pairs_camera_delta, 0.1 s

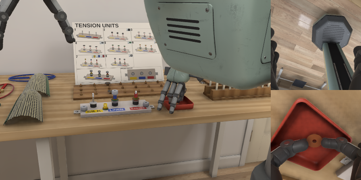R 148 52 896, -9 97 23, -54 15 -83, 19, tips 0 -21 129, 23 82 143, 0 16 131, -23 82 143. L -209 -109 508, -2 94 34, 81 -18 56, 126, tips 0 76 145, 23 -74 147, 0 -74 147, -23 -74 147. Base. Camera 356, 2 -94 -34

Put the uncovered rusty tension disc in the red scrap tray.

R: position x=+0 y=+4 z=+1 rotation rx=+0.1 ry=+0.0 rz=+0.1 grip=+2 thumb thumb_x=+0 thumb_y=-1 thumb_z=+0 index index_x=+0 index_y=+0 index_z=+1 middle middle_x=+0 middle_y=+1 middle_z=+0 ring ring_x=+0 ring_y=+0 ring_z=+0 | L: position x=+0 y=+0 z=+0 | base forward=+0 left=+0 turn_left=+0.0
